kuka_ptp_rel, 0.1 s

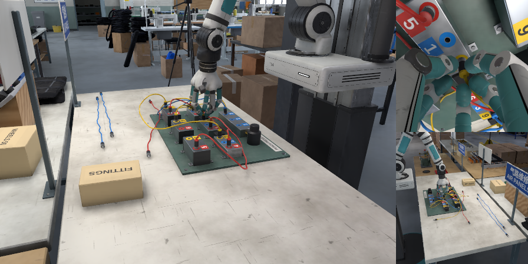R joints 4 21 136 -20 22 98, 420 -60 81, 2 -13 -99, 12 -98 14, 20, tips 0 -20 146, 18 -6 146, 8 15 145, -8 14 144, -18 -6 146. Torso joints 728. Base. Camera 791 913 437, -31 -87 -39, -94 34 0

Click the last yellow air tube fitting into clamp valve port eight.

GRIP(48.5)
SET_thumb({thumb_x 0.0, thumb_y -3.4, thumb_z 0.1})
SET_index({index_x 3.4, index_y -1.4, index_z -0.2})
SET_middle({middle_x 3.8, middle_y 5.0, middle_z -0.3})
SET_ring({ring_x -4.1, ring_y 4.7, ring_z -0.3})
SET_little({little_x -2.9, little_y -1.4, little_z -0.2})
